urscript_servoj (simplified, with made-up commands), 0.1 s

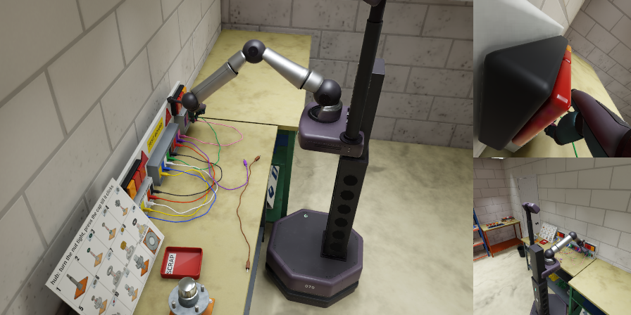R joints 6 67 27 66 104 -75 -45, 681 -52 923, 11 -13 -99, 4 -99 14, 8, tips 14 34 124, 24 57 125, 7 58 125, -11 43 56, -22 42 51. Torso joints 768. Base. Camera 54 1603 2070, 19 -76 -62, -97 -24 0
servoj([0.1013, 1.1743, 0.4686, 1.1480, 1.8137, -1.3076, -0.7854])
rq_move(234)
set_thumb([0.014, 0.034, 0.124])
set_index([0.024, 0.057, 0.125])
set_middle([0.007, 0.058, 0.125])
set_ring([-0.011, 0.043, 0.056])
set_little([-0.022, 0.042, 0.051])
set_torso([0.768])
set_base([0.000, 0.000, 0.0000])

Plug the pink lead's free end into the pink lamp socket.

servoj([0.0982, 1.1828, 0.4688, 1.1274, 1.8142, -1.3109, -0.7964])
rq_move(255)
set_thumb([0.016, 0.050, 0.118])
set_index([0.022, 0.049, 0.123])
set_middle([0.006, 0.050, 0.121])
set_ring([-0.010, 0.043, 0.056])
set_base([0.000, 0.000, 0.0003])
